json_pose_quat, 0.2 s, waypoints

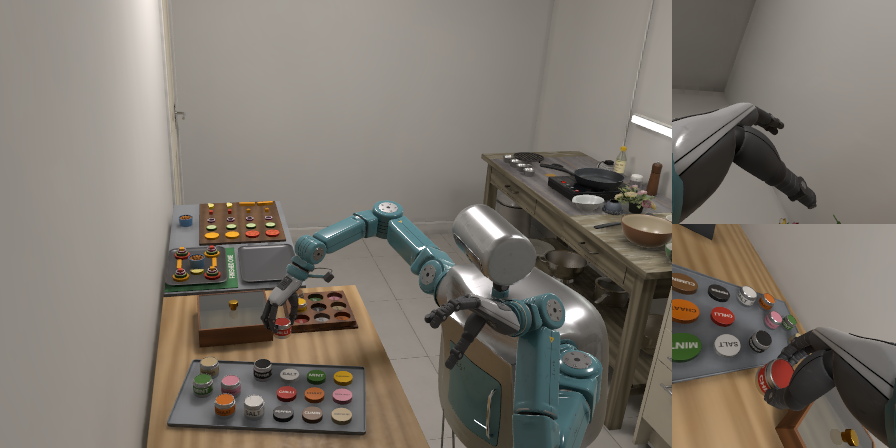R 466 -447 109, 0 0 -100, 98 22 0, 43, tips 15 19 124, 24 76 125, 6 76 125. L 455 260 468, 88 9 -46, -45 -8 -89, 96, tips 15 12 123, 21 -106 124, 4 -106 125. Base. Camera 1036 1012 1059, -41 -83 -38, -90 44 3
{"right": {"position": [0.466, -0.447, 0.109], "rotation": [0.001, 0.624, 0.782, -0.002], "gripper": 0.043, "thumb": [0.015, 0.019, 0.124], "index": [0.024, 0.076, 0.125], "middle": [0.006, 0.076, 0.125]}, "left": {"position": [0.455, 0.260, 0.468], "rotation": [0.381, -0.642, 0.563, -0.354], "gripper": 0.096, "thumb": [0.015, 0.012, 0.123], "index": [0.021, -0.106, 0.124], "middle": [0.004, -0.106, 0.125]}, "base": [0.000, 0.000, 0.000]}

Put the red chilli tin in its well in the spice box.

{"right": {"position": [0.432, -0.488, 0.110], "rotation": [0.001, 0.632, 0.775, -0.002], "gripper": 0.028, "thumb": [0.016, 0.038, 0.120], "index": [0.023, 0.065, 0.123], "middle": [0.006, 0.066, 0.122]}}
